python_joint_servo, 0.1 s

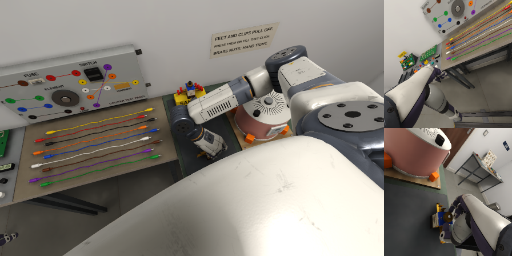R joints 54 45 -99 109 71 -100 -151, 303 -258 852, 0 0 -100, -75 -66 0, 17, tips 17 24 106, 17 70 108, 6 44 74, -10 40 66, -22 39 60. L joints 45 97 -98 133 -1 -36 90, 319 380 932, 0 0 -100, -100 0 0, 96, tips 15 12 123, 21 -106 124, 4 -106 125, -13 -107 122, -28 -104 102. Torso joints 830. Base. Head -34 60. Camera 105 -37 1524, 41 -28 -87, -56 -83 0
right.servo_j([0.939, 0.794, -1.726, 1.900, 1.244, -1.742, -2.630])
right.gripper.move(0.017)
right.move_thumb(0.017, 0.024, 0.106)
right.move_index(0.017, 0.070, 0.108)
right.move_middle(0.006, 0.044, 0.074)
right.move_ring(-0.010, 0.040, 0.066)
right.move_little(-0.022, 0.039, 0.060)
left.servo_j([0.777, 1.697, -1.718, 2.318, -0.025, -0.623, 1.573])
left.gripper.move(0.096)
left.move_thumb(0.015, 0.012, 0.123)
left.move_index(0.021, -0.106, 0.124)
left.move_middle(0.004, -0.106, 0.125)
left.move_ring(-0.013, -0.107, 0.122)
left.move_little(-0.028, -0.104, 0.102)
torso.move(0.830)
base.move(0.000, 0.000, 0.000)
head.move(-0.594, 1.052)

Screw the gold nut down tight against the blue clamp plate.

right.servo_j([0.940, 0.790, -1.729, 1.902, 1.239, -1.747, -2.633])
right.move_little(-0.021, 0.039, 0.060)
left.servo_j([0.777, 1.697, -1.719, 2.318, -0.026, -0.622, 1.574])
head.move(-0.596, 1.050)
